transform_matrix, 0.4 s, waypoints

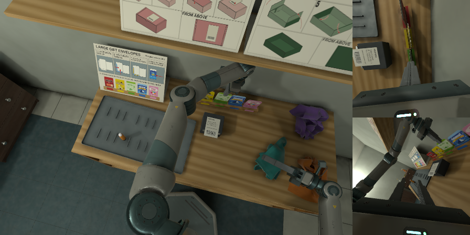R 550 28 261, -23 97 -10, 34 -2 -94, 40. L 753 376 138, -5 7 -100, 83 55 0, 0. Base. Camera 170 226 1131, 26 24 -93, 69 -72 1
right matrix: 0.913 0.338 -0.226 0.550 0.248 -0.022 0.969 0.028 0.323 -0.941 -0.104 0.261; gripper: 0.040
left matrix: -0.551 0.833 -0.048 0.753 0.830 0.553 0.069 0.376 0.084 -0.002 -0.996 0.138; gripper: 0.000
base: 0.000 0.000 0.000

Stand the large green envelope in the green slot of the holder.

right matrix: 0.913 0.339 -0.226 0.550 0.248 -0.023 0.968 0.028 0.323 -0.941 -0.105 0.261
left matrix: -0.553 0.833 -0.007 0.748 0.833 0.553 0.004 0.385 0.007 -0.004 -1.000 0.132
